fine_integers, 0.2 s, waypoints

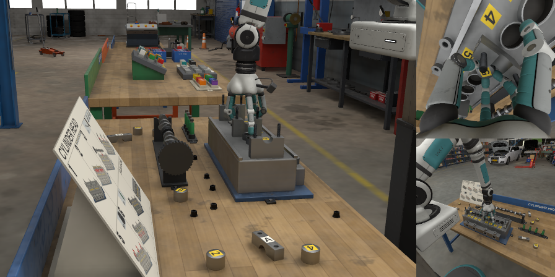R 479 -93 129, 0 0 -100, 95 -32 0, 29, tips 0 -22 145, 89 -29 145, 13 18 145, -13 18 145, -89 -29 145. Base. Camera 816 1286 466, -16 -95 -26, -99 16 1
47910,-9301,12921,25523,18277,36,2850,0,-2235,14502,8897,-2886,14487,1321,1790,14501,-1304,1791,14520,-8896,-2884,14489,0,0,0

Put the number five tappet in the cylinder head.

47878,-9282,12890,25538,18286,22,1394,0,-1735,14302,8946,-2891,14483,1121,1490,14301,-1004,1391,14320,-8944,-2889,14485,-1,0,0
